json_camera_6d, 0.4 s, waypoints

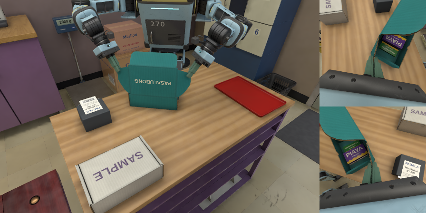R -194 -175 905, 48 85 24, -46 47 -75, 2. L 132 -142 869, -54 76 37, -19 -54 82, 2. Base. Camera 624, 0 -78 -63
{"right": {"position": [-0.194, -0.175, 0.905], "rotation": [0.749, -0.246, -0.616, -0.462, 0.472, -0.751], "gripper": 0.002}, "left": {"position": [0.132, -0.142, 0.869], "rotation": [-0.820, -0.375, -0.432, -0.189, -0.535, 0.823], "gripper": 0.002}, "base": [0.000, 0.000, 0.000]}

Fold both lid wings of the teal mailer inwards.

{"right": {"position": [-0.178, -0.186, 0.921], "rotation": [0.512, -0.092, -0.854, -0.796, 0.324, -0.512], "gripper": 0.000}, "left": {"position": [0.121, -0.156, 0.888], "rotation": [-0.671, -0.191, -0.717, -0.591, -0.447, 0.672], "gripper": 0.000}, "base": [0.000, 0.000, 0.000]}
